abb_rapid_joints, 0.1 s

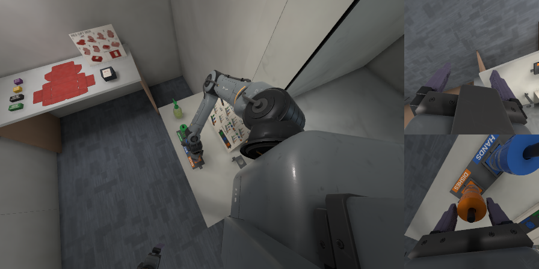R joints 40 53 -104 95 -34 -32 -56, 253 -301 134, 0 0 -100, -8 -100 0, 67. L joints -20 2 -3 122 3 -103 1, 314 235 314, 0 0 -100, 0 -100 0, 94. Torso joints 761. Base. Head -80 66. Camera 170 -58 1071, 7 -40 -91, -98 -18 0
T_ROB_R: MoveAbsJ [40.1,53.1,-103.9,95.3,-34.2,-31.7,-56.4], vmax, fine, tool0;
T_ROB_R: g_MoveTo 67.1;
T_ROB_L: MoveAbsJ [-19.6,1.8,-3.3,122.3,2.7,-102.7,1.1], vmax, fine, tool0;
T_ROB_L: g_MoveTo 94.0;
Set_torso [761.3];
Set_base [0.0,0.0,0.0];
Set_head [-79.9,66.1];

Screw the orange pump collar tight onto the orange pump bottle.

T_ROB_R: MoveAbsJ [44.0,52.3,-109.4,95.3,-32.8,-30.6,-79.1], vmax, fine, tool0;
Set_head [-79.8,66.1];
